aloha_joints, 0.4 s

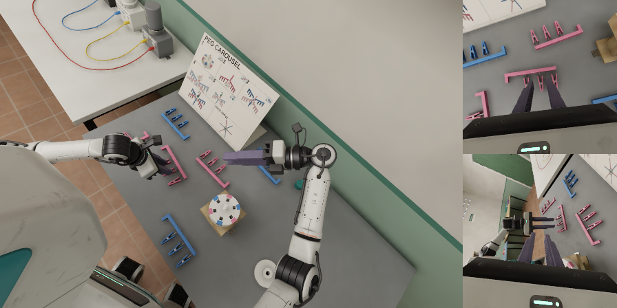R joints 62 27 -30 63 -71 102 11, 527 -101 247, -23 87 -44, 26 -39 -89, 25. L joints 51 40 -60 116 -128 83 31, 483 110 57, 36 -23 -91, -54 -84 0, 33. Torso joints 350. Base. Camera 209 -156 832, 50 8 -86, 40 -90 14
[0.889, 0.694, -1.039, 2.019, -2.243, 1.451, 0.537, 0.26, 1.084, 0.467, -0.531, 1.095, -1.232, 1.778, 0.197, 0.19, 0.350, 0.000, 0.000, 0.000]

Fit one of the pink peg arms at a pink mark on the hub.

[0.888, 0.694, -1.038, 2.019, -2.241, 1.450, 0.536, 0.26, 1.109, 0.420, -0.528, 1.017, -1.219, 1.758, 0.200, 0.19, 0.350, 0.000, 0.000, 0.000]
